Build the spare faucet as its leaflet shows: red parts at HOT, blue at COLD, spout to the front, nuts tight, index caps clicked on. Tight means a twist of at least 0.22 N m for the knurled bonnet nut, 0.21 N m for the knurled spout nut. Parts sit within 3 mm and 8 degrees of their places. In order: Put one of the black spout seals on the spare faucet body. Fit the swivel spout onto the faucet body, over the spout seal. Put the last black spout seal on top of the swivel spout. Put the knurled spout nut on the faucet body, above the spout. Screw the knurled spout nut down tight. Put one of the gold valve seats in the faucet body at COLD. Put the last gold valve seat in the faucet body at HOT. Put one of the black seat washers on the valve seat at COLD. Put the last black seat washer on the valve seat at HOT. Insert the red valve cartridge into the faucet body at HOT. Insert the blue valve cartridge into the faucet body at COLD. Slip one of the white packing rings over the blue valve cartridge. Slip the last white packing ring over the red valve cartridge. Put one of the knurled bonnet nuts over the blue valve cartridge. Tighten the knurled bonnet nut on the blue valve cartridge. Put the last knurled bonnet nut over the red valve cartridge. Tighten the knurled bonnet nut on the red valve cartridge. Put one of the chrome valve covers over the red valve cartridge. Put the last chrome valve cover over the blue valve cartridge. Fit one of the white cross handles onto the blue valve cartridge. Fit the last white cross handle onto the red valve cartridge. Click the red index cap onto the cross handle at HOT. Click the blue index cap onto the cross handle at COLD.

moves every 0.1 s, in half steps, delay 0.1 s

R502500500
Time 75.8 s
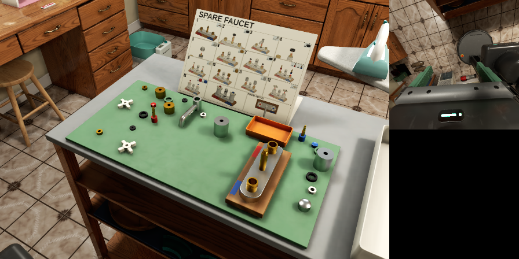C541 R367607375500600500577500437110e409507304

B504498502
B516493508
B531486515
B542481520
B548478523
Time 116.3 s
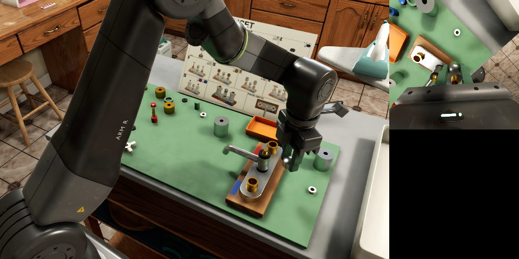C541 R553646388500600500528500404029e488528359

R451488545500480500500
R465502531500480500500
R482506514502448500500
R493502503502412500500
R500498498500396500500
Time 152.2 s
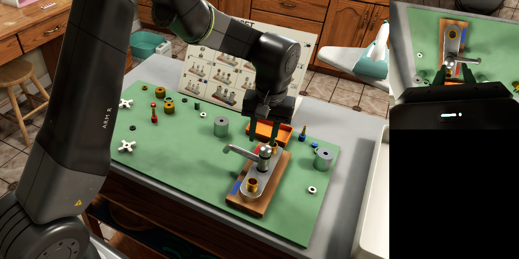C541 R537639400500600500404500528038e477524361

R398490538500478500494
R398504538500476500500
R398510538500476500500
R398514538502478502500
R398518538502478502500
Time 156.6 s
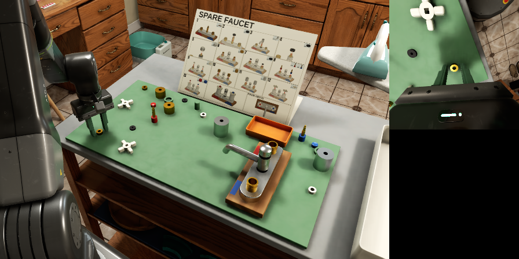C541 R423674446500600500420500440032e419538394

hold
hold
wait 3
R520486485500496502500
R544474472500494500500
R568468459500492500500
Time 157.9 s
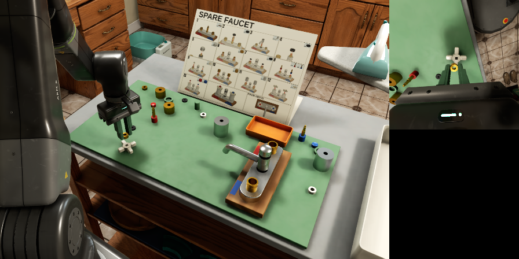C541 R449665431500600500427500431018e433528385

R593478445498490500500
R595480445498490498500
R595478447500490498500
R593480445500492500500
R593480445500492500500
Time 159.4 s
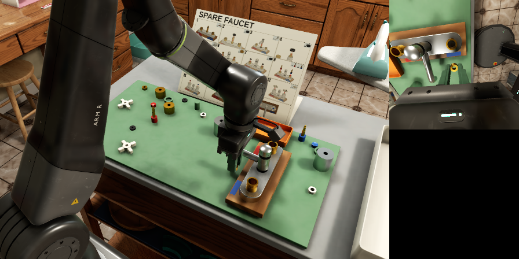C541 R525651387499600500449500414018e472520359

R549506469
R527506484
R507504495
R498502502
R498502502
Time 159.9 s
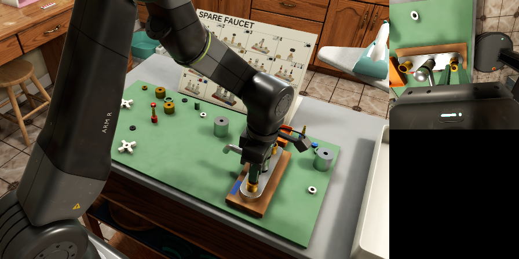C541 R534653381500600500451500413018e479523357

hold
R498500498
hold
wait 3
R496498499
R494498501
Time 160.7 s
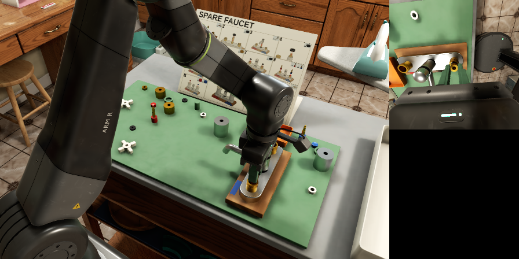C541 R534653382500600500451500413018e480523357

hold
hold
hold
R498508500
R498516500
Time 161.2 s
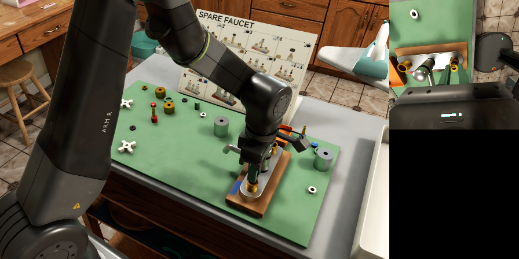C541 R533653382500600500451500413018e479523357

R498516500
R498508498
R498504498
R498504498
hold
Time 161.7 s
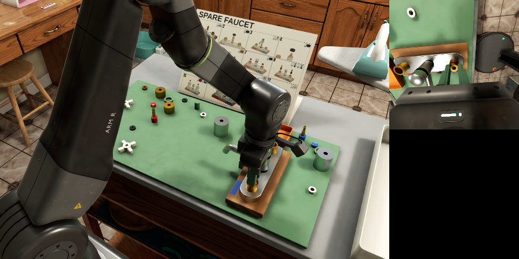C541 R533656382500600500451500413018e481524359

R498502500
hold
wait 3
R498500500500500500510
R498502500500500500508
hold
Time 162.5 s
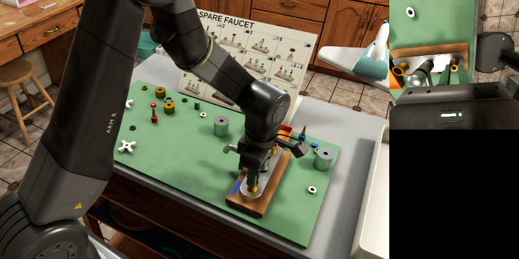C541 R533657382500600500451500413018e482525359

R498498498
hold
hold
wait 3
R490476511
R480454525
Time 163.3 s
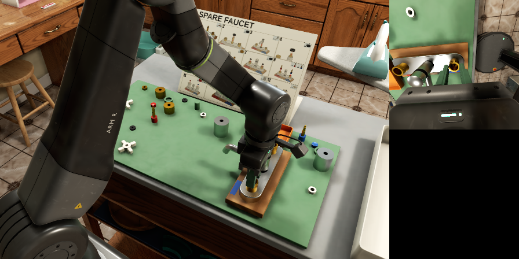C541 R533657382500600500451500413026e482525359

R462452551
R447466575
R441478588
R439488590500500500506
R439496590
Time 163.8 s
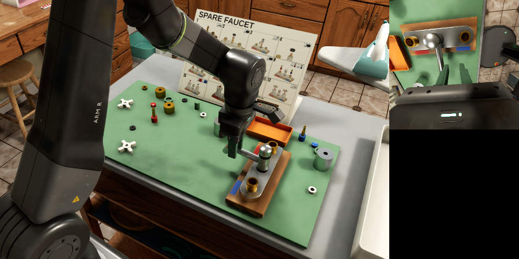C541 R520647403500600500451500413026e469522364

R437500590
R437504590
R439504590
R439508590
R439510590
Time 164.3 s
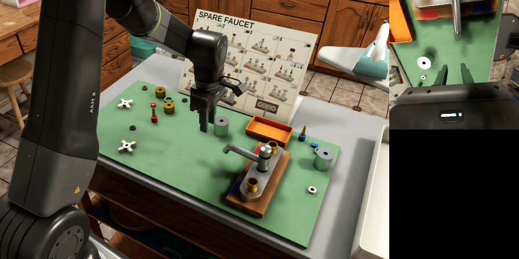C541 R504649428501600500451500413032e462526376

R439512590
R439512588
R439514588
R439514588
R441516588
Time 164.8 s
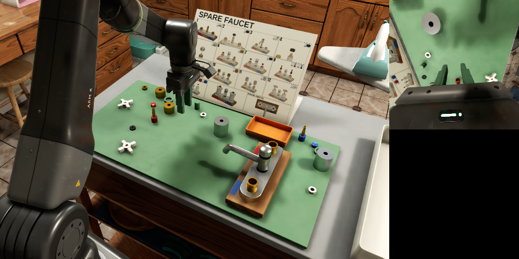C541 R489652450500600500451500413032e456532387

R441518588
R441518588
R439518588
R441520588
R441522588
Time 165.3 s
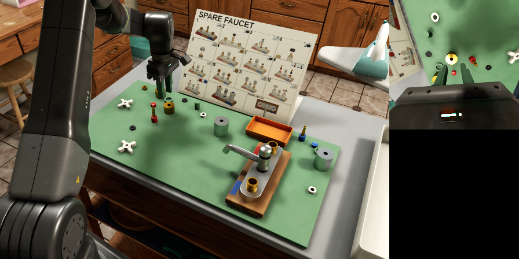C541 R473657475500600500451500413032e448544402

R441524586
R441524586
R443526585
R446528579
R457528562
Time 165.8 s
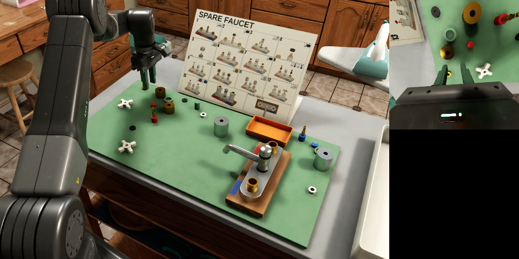C541 R456665501500600499451500413032e438569418

R469524544
R487516520
R497508506
R500500498
hold
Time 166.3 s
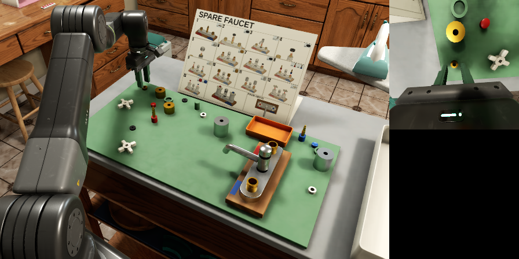C541 R452670508500600500451500413032e436577422

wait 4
R503498496
hold
hold
hold
R501500496
R503504496
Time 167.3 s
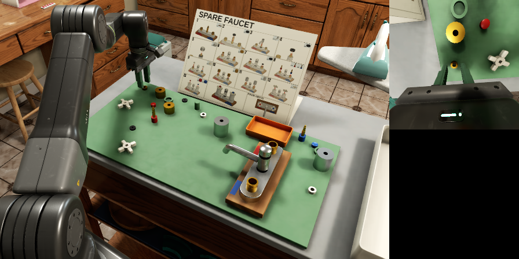C541 R452670507500600500451500413032e436577422

R503510496
R500516498
R500514498
R500508498
hold
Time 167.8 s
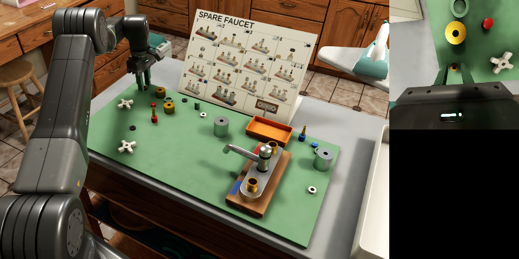C541 R452673507500600500451500413032e436579423

hold
R501496496500500500468
hold
R500498498
hold
hold
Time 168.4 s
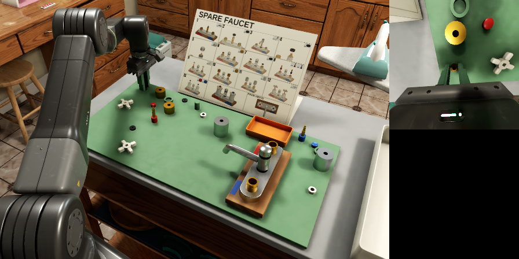C541 R452674507500600500451500413018e436579423

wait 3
R510474489
R522450477
R544436458
R563444442
R572452432
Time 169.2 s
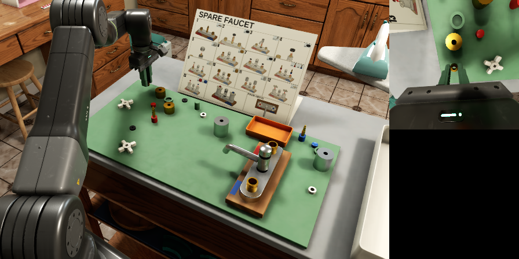C541 R457665503500600500451500413018e438570419

R575462428
R577468426
R579472427
R580476425
R580480425
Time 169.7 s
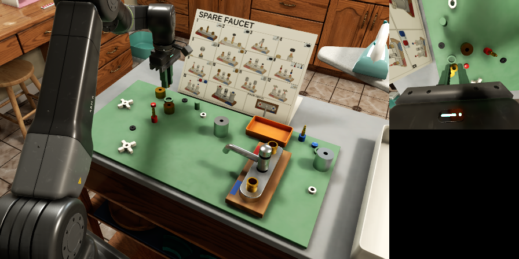C541 R477656484500600500451500413018e449552407

R582482425
R582484425
R580486425
R580488425
R582488425
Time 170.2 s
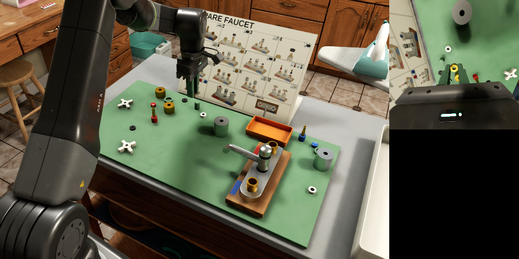C541 R499651464500600500451500413018e460542396

R582490423
R580492423
R580494425
R580494425
R580496425
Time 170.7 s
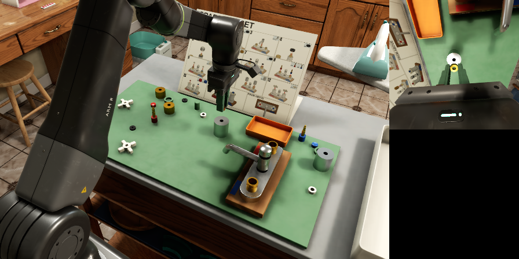C541 R521650444500600500451500413018e471537386

R580498425
R579500427
R579502427
R575506430
R559510442
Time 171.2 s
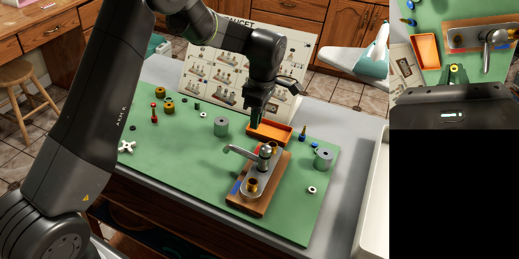C541 R542649423500600500451500413018e483536378

R540512459
R521510479
R505506493
R498504500
hold
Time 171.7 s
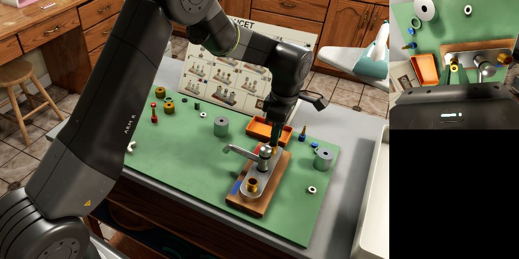C541 R552652414500600500451500413018e490538374

R498500500
hold
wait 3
R496500501
hold
R496498499
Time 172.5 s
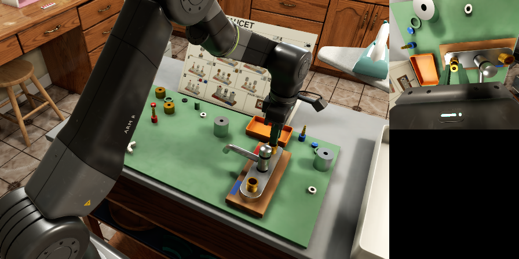C541 R552653415500600500451500413018e490538375

hold
hold
R498508500
R498516500
R498514500
R498508498
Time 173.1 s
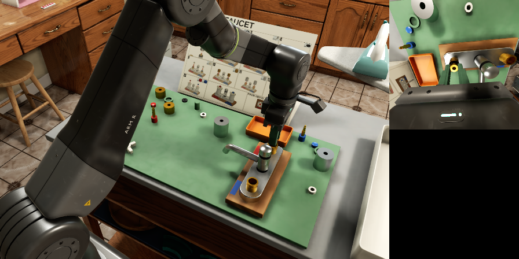C541 R552655415500600500451500413018e490539376

R498504498
R498504500
R498502500
R498502500
hold
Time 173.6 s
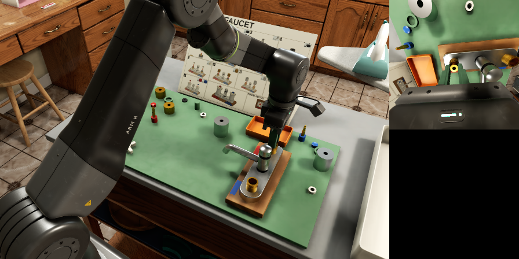C541 R552657415500600500451500413018e491540376

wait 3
R498500498500500500510
R498500498500500500508
R498500500
hold
hold
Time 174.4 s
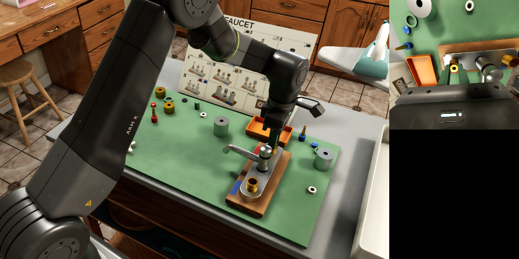C541 R552657414500600500451500413027e491540376

hold
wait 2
R485480504
R466462509
R437462519
R411476528500500500506
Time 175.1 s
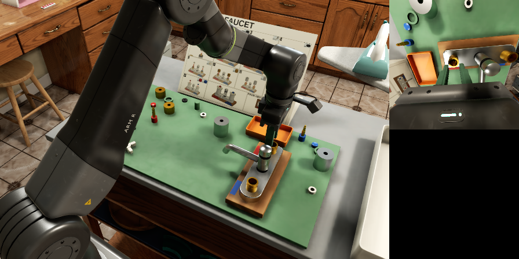C541 R549654416500600500451500413026e488537375

R400488534
R398496534
R398504532
R398506534
R398510534
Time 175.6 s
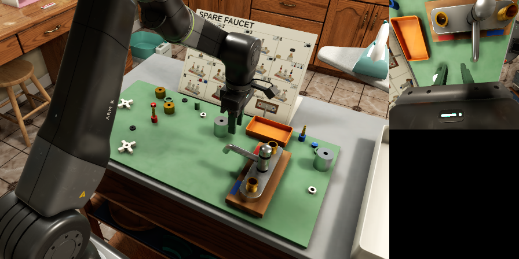C541 R523651425501600500451500413032e473530377

R400512532
R400514532
R400514532
R400516532
R400518532
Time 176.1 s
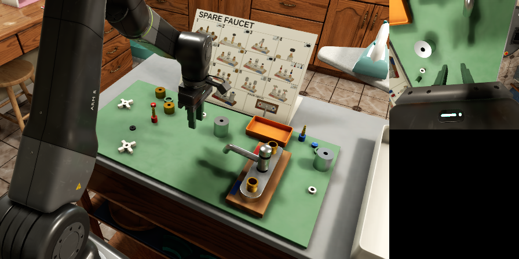C541 R496655434501600500451500413032e459529382

R400520532
R402522532
R402522532
R402524532
R405526531
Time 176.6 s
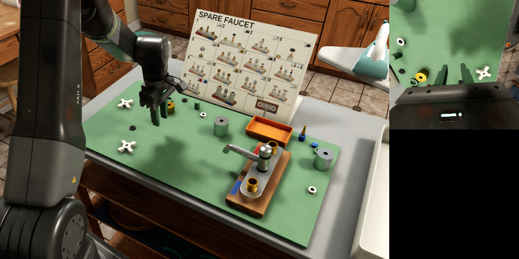C541 R470661444501600500451500413032e445531389

R411528528
R430528520
R454526514
R477518507
R494508501
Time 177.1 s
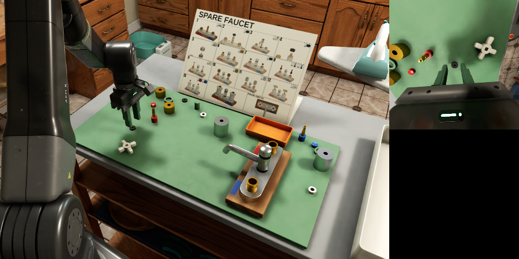C541 R448669451501600500451500413032e433538396

hold
hold
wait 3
R503498496
R503498494
hold
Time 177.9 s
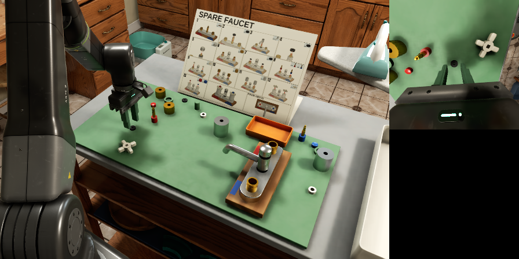C541 R448670451500600500451500413032e434538396

hold
hold
R500504498
R500508498
R500514498
R501518496
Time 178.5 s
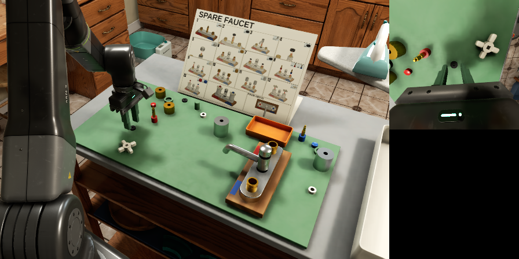C541 R448671451500600500451500413032e434538397

R501514496
R502506498
R500502498
R500500498
hold
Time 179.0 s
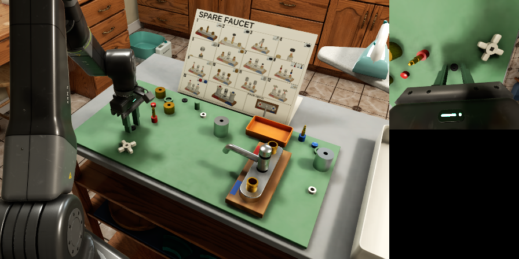C541 R448674451500600500451500413032e434540399

R500498498500498500497
R500498498500498500496
hold
R501498496500500500497
hold
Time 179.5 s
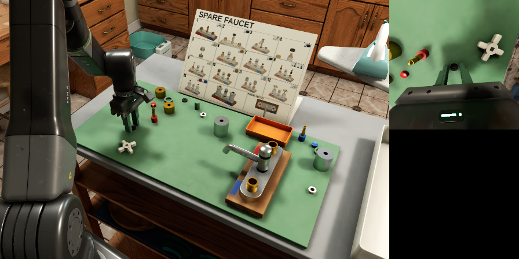C541 R448674451500600500452500413025e434540399

R500498498500500500497
hold
R500498498500500500497
hold
R500498498502500500497
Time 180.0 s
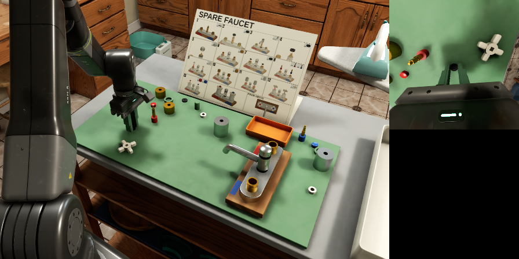C541 R448674451500600499452500413019e434540399

hold
hold
R502498498500500500496
R502498498500500500509
hold
hold
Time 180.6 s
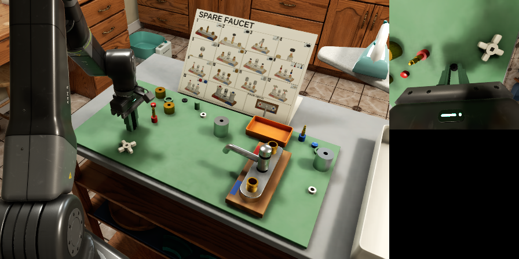C541 R448674451500600500452500413017e434540399

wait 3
R516486484
R535474469
R557466452
R571468442
R578470436
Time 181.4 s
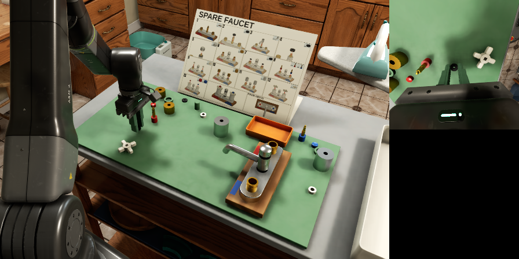C541 R455670445500600500452500412018e438536394

R578472434
R578474434
R580474435
R580476435
R578476432
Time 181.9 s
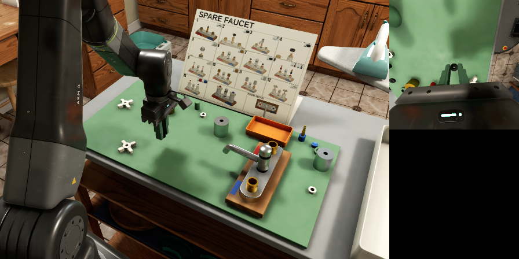C541 R477663428500600500452500413018e450528383

R578478432
R580478435
R580480435
R580480435
R580482435
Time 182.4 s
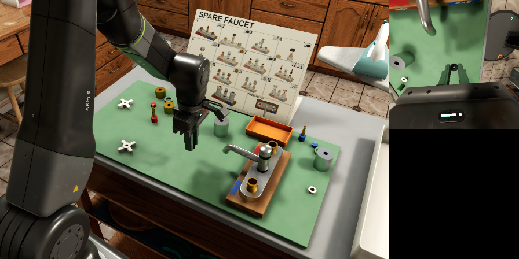C541 R498657411500600500452500412018e461523371

R580482435
R578484434
R578486434
R578488434
R576490438
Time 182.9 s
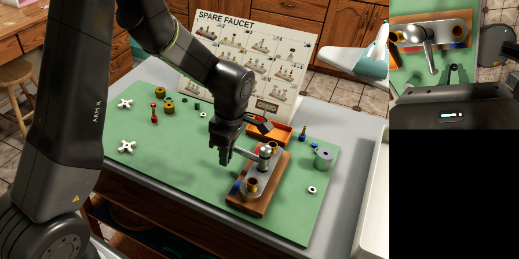C541 R520653393500600501452500412018e471521362

R559498452
R541506466
R519508482
R505506495
hold
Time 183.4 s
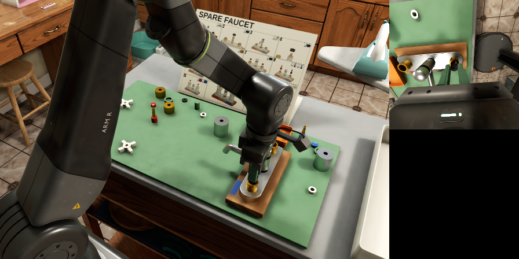C541 R534653382500600500452500413018e480523357

R498502500
hold
hold
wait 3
R496500501
R494500501
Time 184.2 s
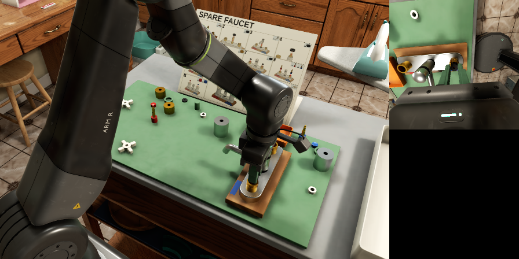C541 R534653382500600500452500413018e480523358

hold
hold
hold
R496506499
R494514501
R496514501
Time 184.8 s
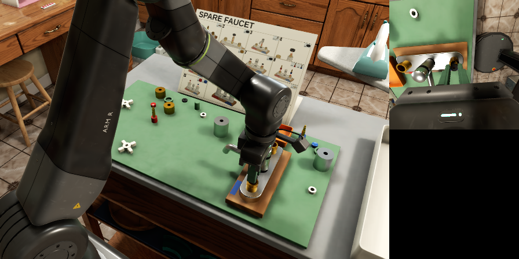C541 R533654382500600500452500413018e480523358

R500510498
R503504496
R501502496
R498502498
R498504498
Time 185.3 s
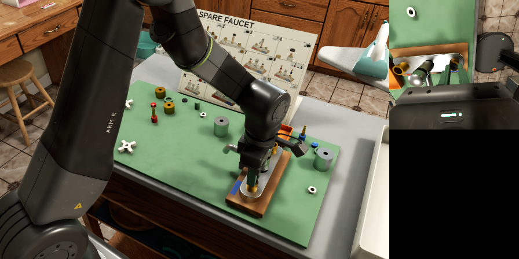C541 R533657382500600500452500413018e482525359

hold
hold
R498498500
hold
R498498500500500500510
R498498500500500500508
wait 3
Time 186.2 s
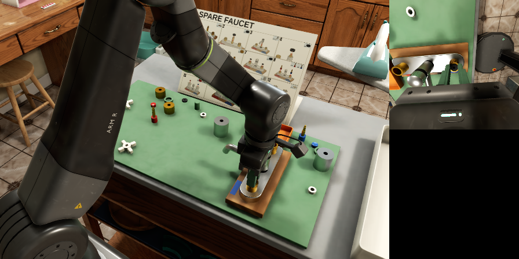C541 R534658382500600500452500413018e482525360

hold
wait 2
R495474509
R486452524
R472450555
R462462583500500500506
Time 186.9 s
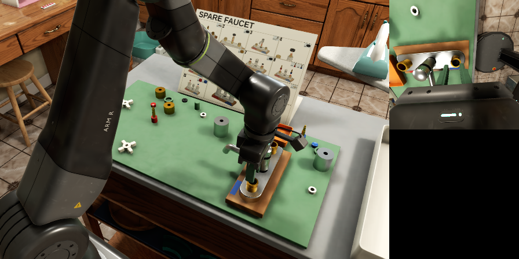C541 R532653384500600500452500413026e479523358

R457478601
R455492603
R455502603
R455506603
R455510603
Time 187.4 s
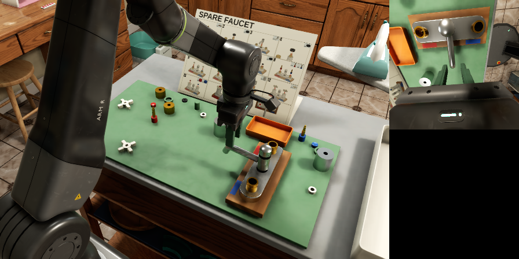C541 R522648410500600500451500413032e471524368

R455514601
R455516601
R455518601
R455522601
R455524599
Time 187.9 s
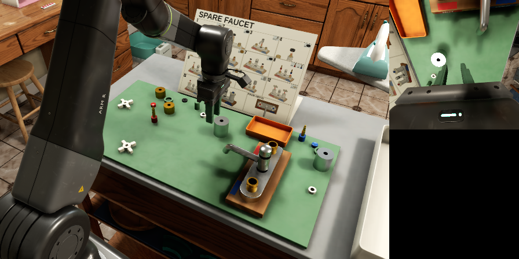C541 R510652438500600499451500413032e466533384

R455524599
R457524599
R457528599
R458530597
R458534595
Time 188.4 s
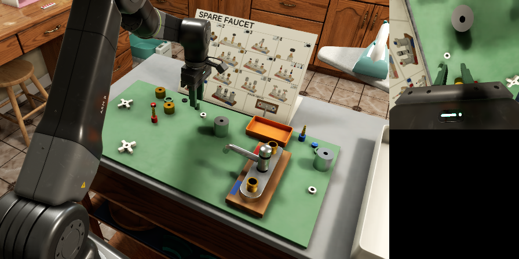C541 R499659466500600499451500413032e461547401

R461534589
R470534570
R479528547
R491518523
R497508506
